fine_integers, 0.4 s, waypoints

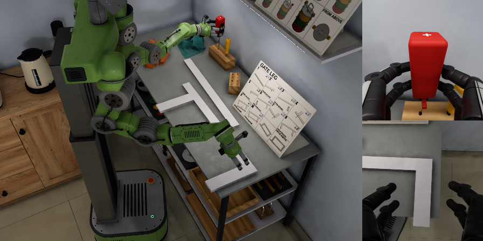R 552 -249 157, 33 16 -93, 42 -91 -1, 90, tips 18 -53 146, 18 53 147, -18 52 147, -18 -53 147. L 624 665 229, 88 41 -24, 42 -91 0, 34, tips 18 27 145, 18 -23 143, -18 -22 142, -18 28 145. Base. Camera 231 -1222 1463, 6 68 -73, 100 -9 -1
55164,-24933,15704,-29296,-6496,-5639,8998,1793,-5323,14631,1842,5275,14681,-1842,5245,14696,-1842,-5277,14666,62437,66465,22866,-22232,-4919,-17458,3424,1831,2748,14486,1842,-2276,14269,-1842,-2223,14243,-1842,2800,14522,0,0,0

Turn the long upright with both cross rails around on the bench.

55147,-24950,15711,-29294,-6500,-5644,9044,1794,-5339,14629,1842,5308,14678,-1842,5216,14690,-1842,-5311,14663,62216,66758,21743,-22223,-4956,-17380,1929,1922,-1961,11782,1642,3324,9569,-2042,3276,9444,-2042,-3401,10020,-22,-1,0
